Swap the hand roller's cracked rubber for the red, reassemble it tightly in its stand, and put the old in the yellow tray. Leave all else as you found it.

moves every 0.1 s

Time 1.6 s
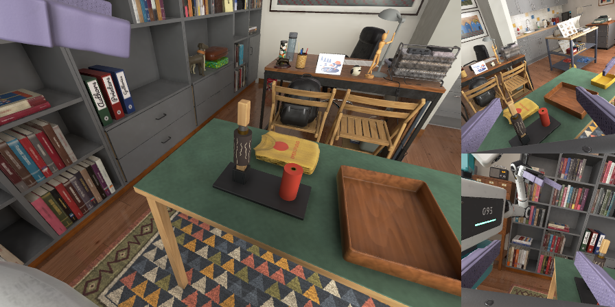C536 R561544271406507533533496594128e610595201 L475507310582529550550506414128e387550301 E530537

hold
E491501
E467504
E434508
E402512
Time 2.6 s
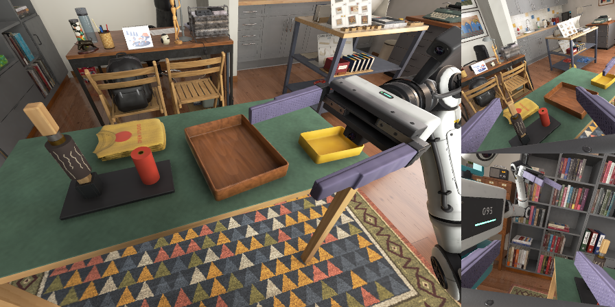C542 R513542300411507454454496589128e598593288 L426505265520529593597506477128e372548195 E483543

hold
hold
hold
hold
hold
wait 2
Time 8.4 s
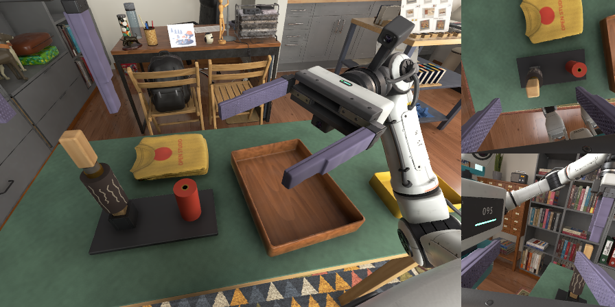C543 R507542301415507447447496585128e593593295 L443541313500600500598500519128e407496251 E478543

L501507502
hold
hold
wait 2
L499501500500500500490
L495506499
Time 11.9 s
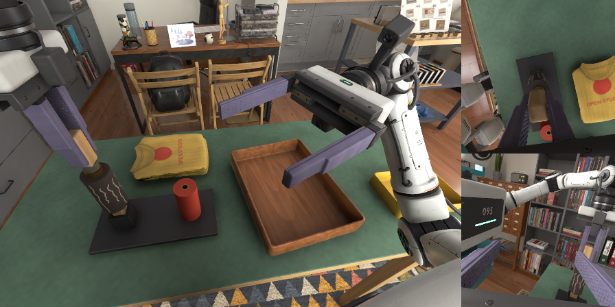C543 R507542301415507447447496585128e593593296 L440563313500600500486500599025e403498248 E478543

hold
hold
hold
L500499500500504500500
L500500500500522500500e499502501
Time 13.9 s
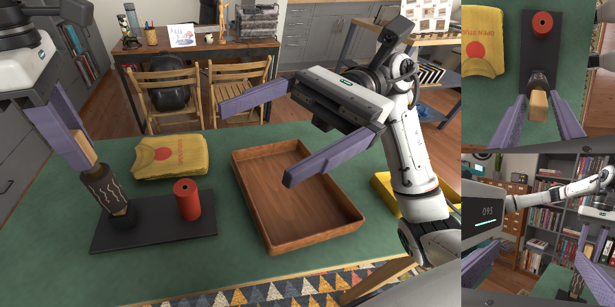C543 R507542301415507447447496585128e593593296 L440563313500600500530500405042e398511253 E478543

L500500500500551500500
L500500500500551500500
L500500500500551500500e500504502
L500501500500552500500e501495499
L501500500500552500500
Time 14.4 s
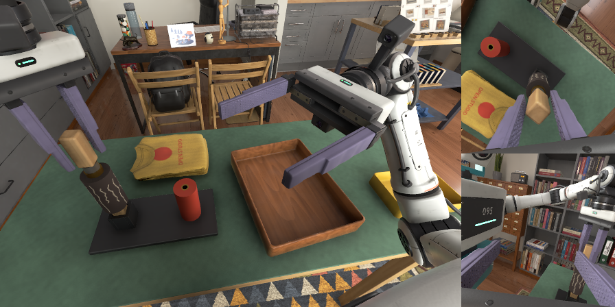C543 R507542301415507447447496585128e593593296 L440563313500600500437500422042e398514254 E478543

L500500500500551500500e500502501
L500500500500551500500
L500500500500548500500e501496499
L500500500500530500500
hold
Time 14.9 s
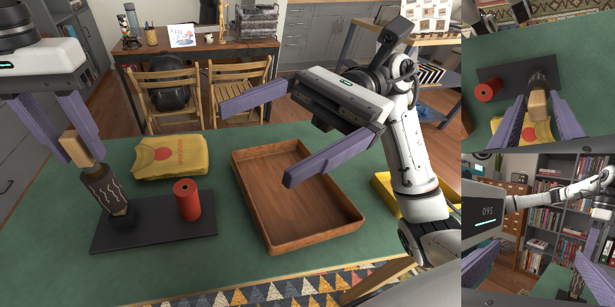C542 R507542301415507447447496585128e593593296 L440563313500600500401500486042e398513254 E478543

hold
L500500500500500500460
L500500500500500500460
L500500500500500500460
L500500500500500500470
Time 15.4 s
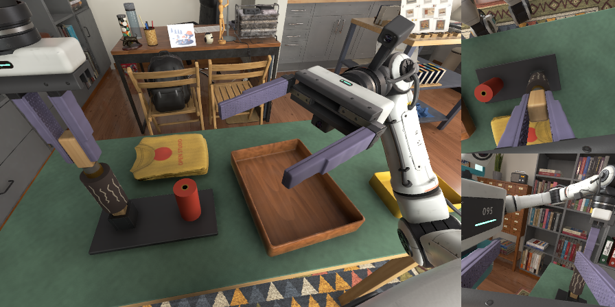C543 R507542301415507447447496585128e593593295 L440563313500600500401500486025e398513254 E478543

L500500500500496500500
L500500500500478500500
L500500500500459500500e501491497
L500500500500450500500
L500500500500449500500
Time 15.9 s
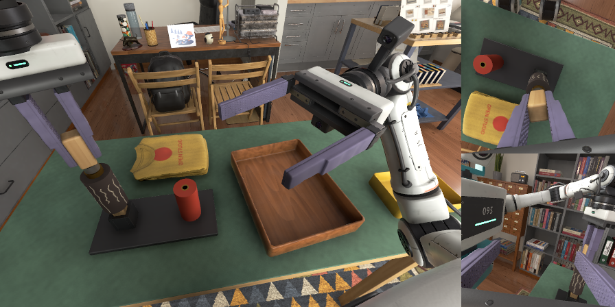C542 R507542301415507447447496584128e593593295 L440563313500600500427500431025e398511253 E478543

L500500500500449500500
L500500500500448500500
L500500500500448500500e503490497
L500500500499449500500
L500500500499449500500
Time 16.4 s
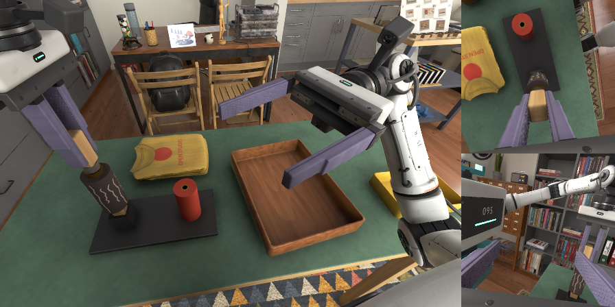C543 R507542301415507447447496584128e593593295 L440563313500600500517500401025e399506251 E478543

L500500500500449500500
L500500500500448500500e504489496
L500500500500448500500
L500500500500449500500
L500500500500449500500
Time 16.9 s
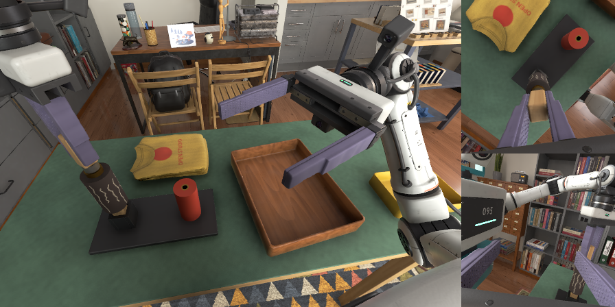C543 R507542301415507447447496585128e593593296 L440563313500600500591500459025e401501249 E478543

L500500500500449500500
L500500500500449500500e506488496
L500500500500448500500
L500500500500448500500
L500500500500449500500
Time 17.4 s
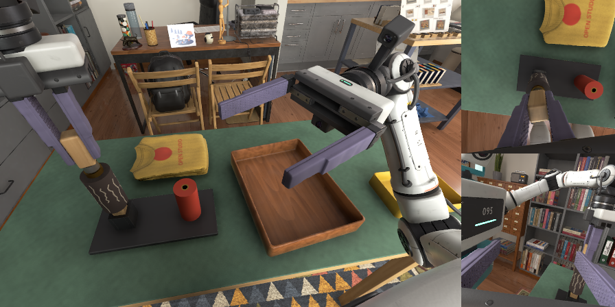C543 R507542301415507447447496585128e593593296 L440563313500600500585500553025e404496248 E478543

L500500500500449499500e508488496
L500500500500449500500
L501500500500449500500
L500500500500448500500
L500500500500452500517
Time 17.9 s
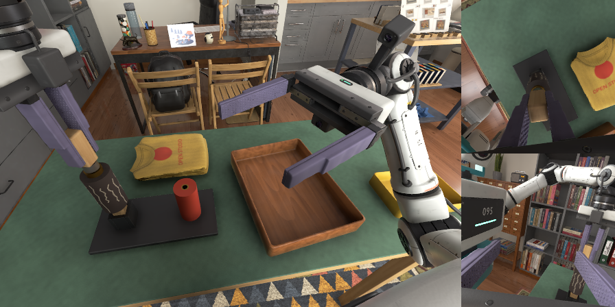C543 R507541301415507447447496584128e593593296 L440563313500600500503500600025e408489245 E478543

L500500500500471500500
L500500500500490500500
hold
hold
hold
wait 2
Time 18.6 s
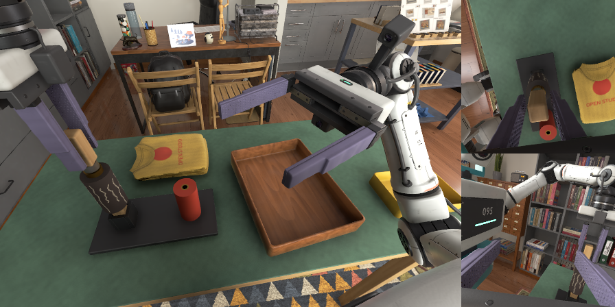C543 R507541301415507447447496585128e593593296 L440563313500600500486500599042e410488245 E478543

L500500500500522499500
L500500500500543499500
L499501500500550500500e492509503
L500500500500551500500
L501500500500552500500
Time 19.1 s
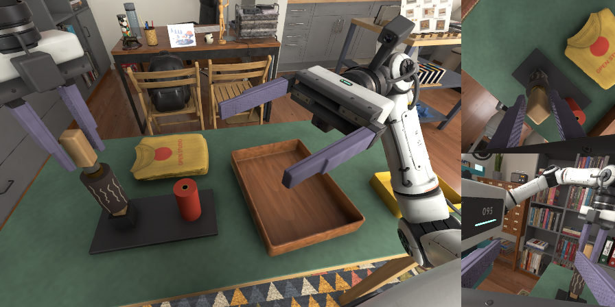C543 R507542301415507447447496585128e593593296 L440563313500600499554500584042e406492247 E478543

L500500501501552500500
L499500500501551500500
L500500500500551500500
L500501500500551500500e496508504
L500501500500551500500
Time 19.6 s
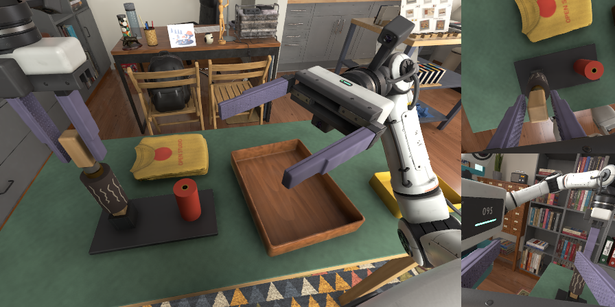C543 R507542301415507447447496585128e593593295 L440563313500600500600500501042e402499248 E478543

L500500500500551500500
L500500500500552500500
L500500500500552500500
L500500500500551500500e497507501
L500500500500551500500
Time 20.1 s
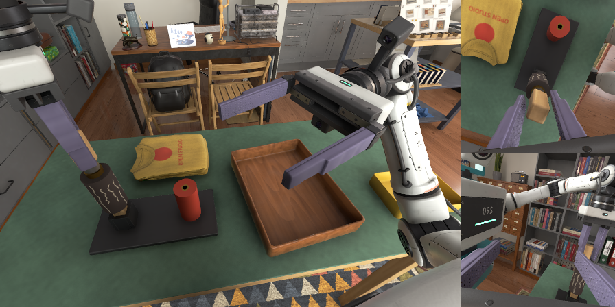C543 R507542301415507447447496585128e593593295 L440563313500600500556500417042e400504250 E478543

L500500500500551500500
L500500500500551500500
L500500500500551500500
L500500500500551500500e499505502
L500500500500551500500
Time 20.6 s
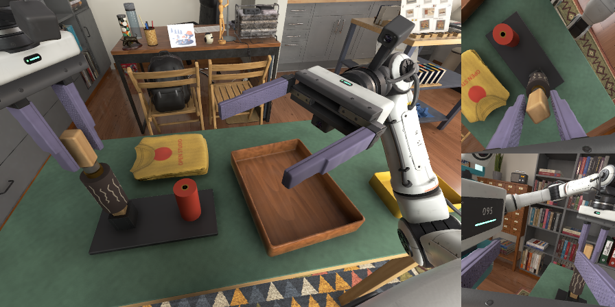C543 R507542301415507447447496585128e593593295 L440563313500600500463500407042e399509252 E478543

L500500500500552500500
L500500500500552500500
L500500500500551500500
L500500499500547500500
L500501500500530500500
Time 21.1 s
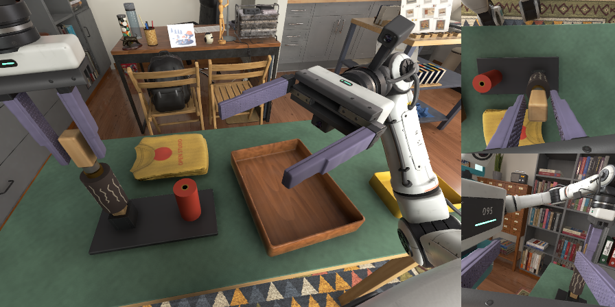C543 R507542301415507447447496585128e593593295 L440563313501600500403501477042e398513254 E478543

hold
hold
L500500500500500501460
L500500500500500500460
L500500500500500500460
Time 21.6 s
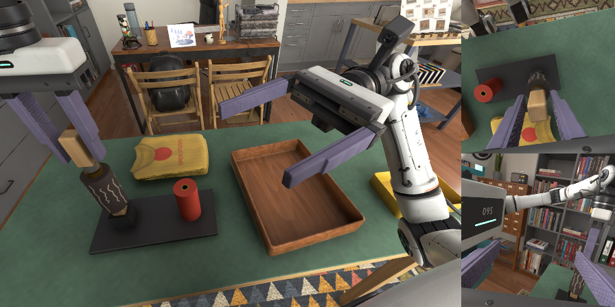C543 R507542301415507447447496585128e593593295 L440563313500600500401500487042e398514254 E478543

L500500500
Le501496499
L500500500500500500474
L500500500500496500500
L500500500500478500500
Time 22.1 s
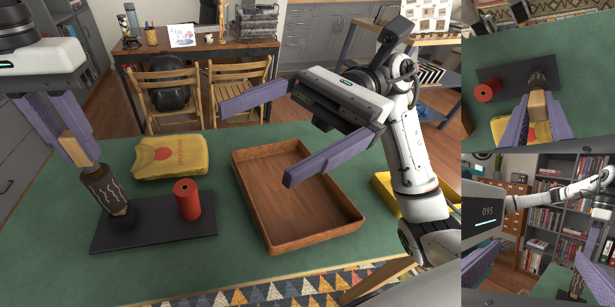C543 R507542301415507447447496585128e593593296 L440563313500600500401500486025e398513254 E478543

L500500500500459500500
L500500500500450500500
L500500500500448500500e501491496
L500500500500449500500
L500500500500449500500
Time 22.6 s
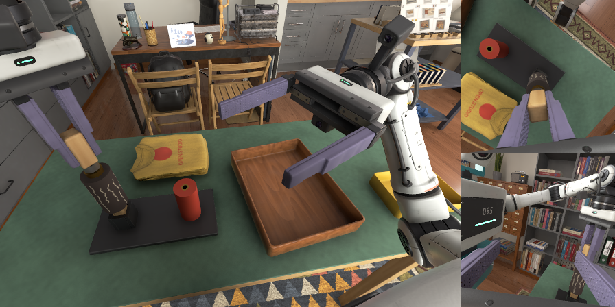C543 R507542301415507447447496585128e593593296 L440563313500600500442500418025e398509252 E478543

L500500500500448500500
L500500500500448500500
L500500500500449500500e503489496
L500500500500449500500
L500500500500449500500
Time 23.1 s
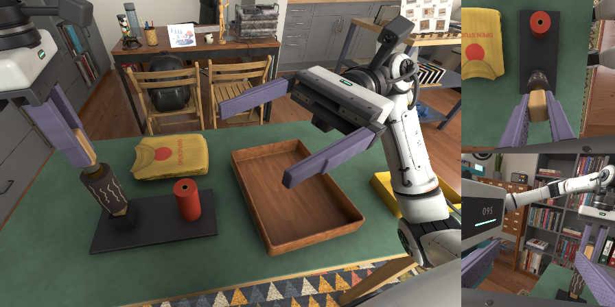C543 R507542301415507447447496585128e593593296 L440563313500600500545500411025e400504251 E478543

L500500500500449500500
L500500500500448500500
L500500500500448500500e505489496
L500500500500449500500
L500500500500449500500
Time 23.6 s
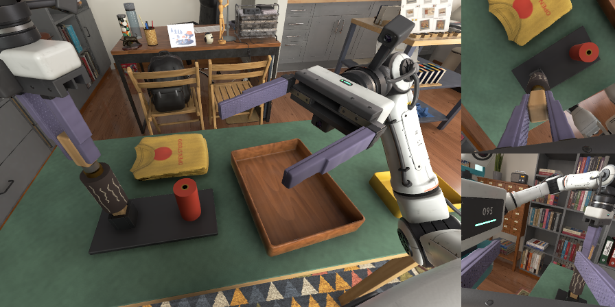C543 R507542301415507447447496584128e593593296 L440563313500600500599500488025e402499249 E478543

L500500500500449500500
L500500500500449500500e507487496
L500500500500448500500
L500500500500448500500
L500500500500449500500
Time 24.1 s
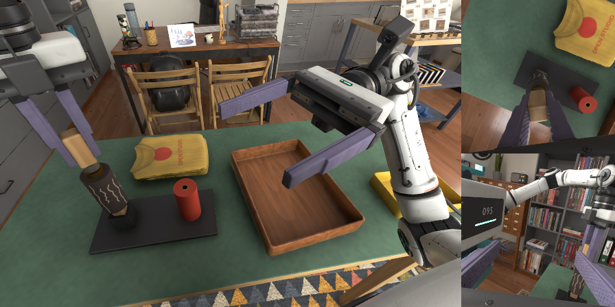C543 R507542301415507447447496584128e593593296 L440563313500600500572500569025e405493247 E478543

L500500500500449500500
L500500500500449500500e510487496
L500500500500452500517
L500500500500470500500
hold
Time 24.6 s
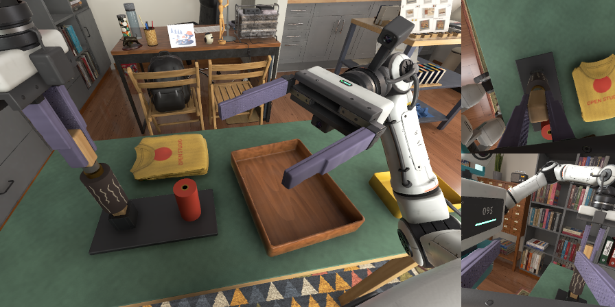C543 R507542301415507447447496584128e593593295 L440563313500600500487500599027e409488245 E478543

hold
L500499500500504500500
L500499500500522500500
L500500500500541500500
L500501500500550500500
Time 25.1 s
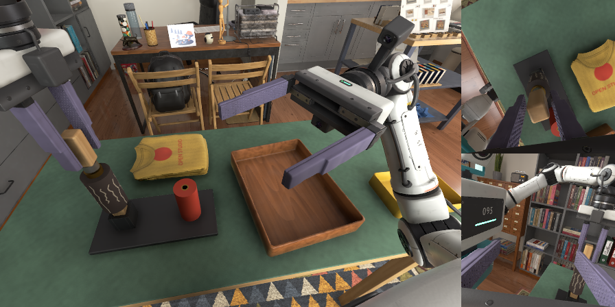C543 R507542301415507447447496585128e593593295 L440563313500600500509500600042e407490246 E478543

L500501500500551500500
L500500500500551500500e493510503
L500500500500551500500
L500500500500551500500
L500500500500552500500
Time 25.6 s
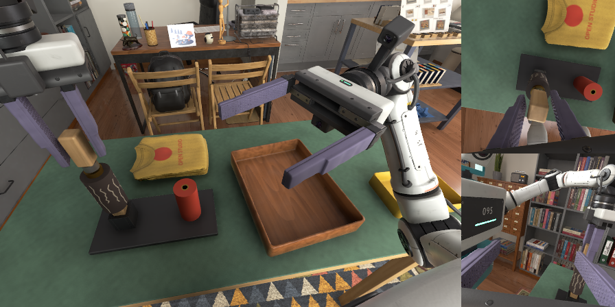C543 R507542301415507447447496585128e593593295 L440563313500600500592500540042e403497248 E478543

L500500500500552499500e495509503
L500500500500551500500
L500500501500551500500
L500500500500551500500
L500501500500551500500
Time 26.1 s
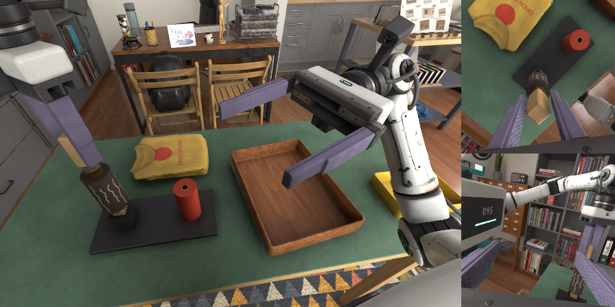C543 R507542301415507447447496585128e593593295 L440563313500600500589500454042e401502250 E478543

L500500500500551500500e497508502
L500500500500551500500
L500500500500551500500
L500500500500552500500
L500500500500552500500e498506502
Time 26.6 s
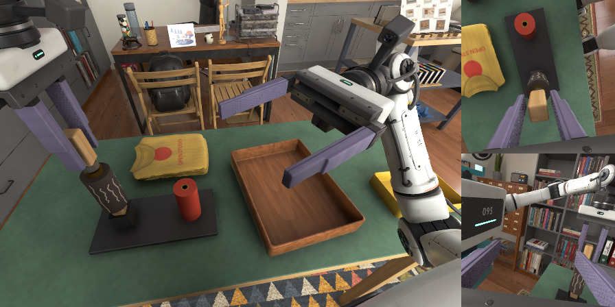C543 R507542301415507447447496585128e593593296 L440563313500600500501500400042e399507252 E478543

L500500500500551500500
L500500500500551500500
L500501500500551500500
L500501500500551500500
L500500500500551500500e500505503
